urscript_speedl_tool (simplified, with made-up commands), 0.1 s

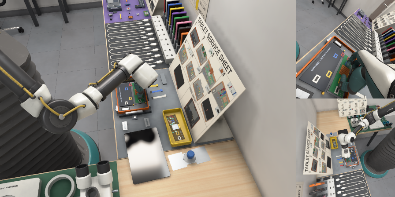R -54 761 675, 0 100 0, -19 0 98, 15, tips 19 26 107, 18 66 108, 6 45 64, -10 41 57, -22 41 52. Base. Camera 1541, -1 77 64, 100 2 0

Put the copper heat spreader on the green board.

speedl(in_tool([0.008, -0.002, 0.005, 0.00, 0.00, 0.00]), a=5)
rq_move(255)
set_thumb([0.000, 0.000, 0.000])
set_index([0.000, 0.000, 0.000])
set_middle([0.000, 0.000, 0.000])
set_ring([0.000, 0.000, 0.000])
set_little([0.000, 0.000, 0.000])
set_base([0.000, 0.000, 0.00])
